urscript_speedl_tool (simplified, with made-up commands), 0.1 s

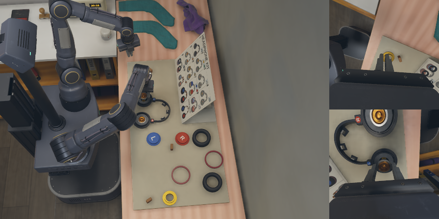R -96 1634 898, 1 100 0, -100 1 7, 43. L -171 1563 1107, 0 100 0, 93 0 37, 4. Base. Camera 1706, 1 90 45, 100 -1 0

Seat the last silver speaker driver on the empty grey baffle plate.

right: speedl(in_tool([0.008, 0.003, 0.051, 0.06, 0.11, 0.00]), a=5)
right: rq_move(168)
left: speedl(in_tool([0.000, 0.000, 0.000, 0.00, 0.00, 0.00]), a=5)
left: rq_move(239)
set_base([0.000, 0.000, 0.00])
